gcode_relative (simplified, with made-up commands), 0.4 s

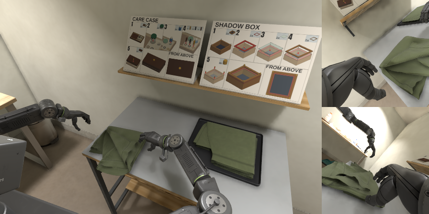R 561 -93 92, 10 53 -84, 26 80 54, 43, tips 12 12 104, 18 67 105, 3 68 105, -11 67 102, -23 70 92. L 569 260 130, 0 -16 -99, -94 33 -6, 48, tips 12 -9 104, 18 -69 105, 3 -70 105, -10 -70 102, -23 -72 92. Base. Camera 17 -374 782, 75 26 -60, 30 -95 -3

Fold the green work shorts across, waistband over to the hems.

T1 G91 G1 X24.4 Y8.4 Z-15.1 A3.0 B-2.7 C7.9 S42.4
T1 M100 (thumb) 1.1 -0.6 0.0
T1 M100 (index) 0.0 -1.4 0.0
T1 M100 (little) 0.0 -1.1 0.0
T2 G91 G1 X19.4 Y12.7 Z0.9 A0.4 B0.4 C-1.0 S47.9
